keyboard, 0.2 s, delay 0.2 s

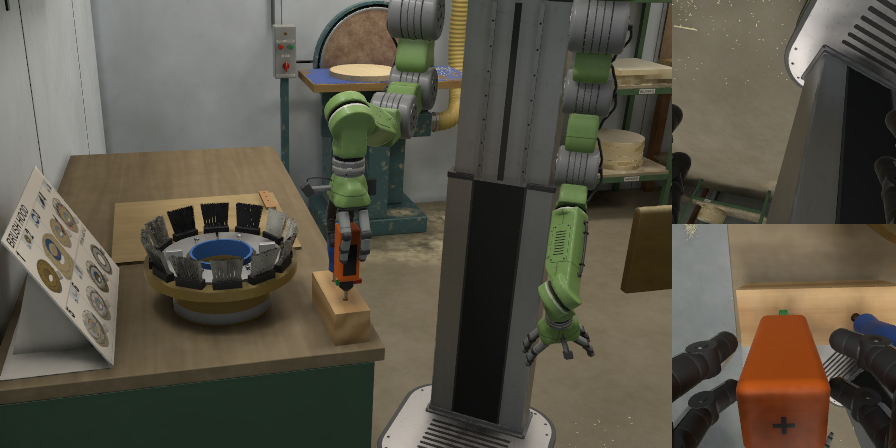R 31 554 1266, 1 100 0, -26 1 96, 59, tips 18 -37 147, 18 38 147, -18 38 147, -18 -38 147. L 557 934 1523, 23 85 48, -97 23 6, 126, tips 18 74 147, 18 -74 147, -18 -74 147, -18 74 147. Base. Camera 1577, 1 37 93, 100 -2 0

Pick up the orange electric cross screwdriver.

R> f1
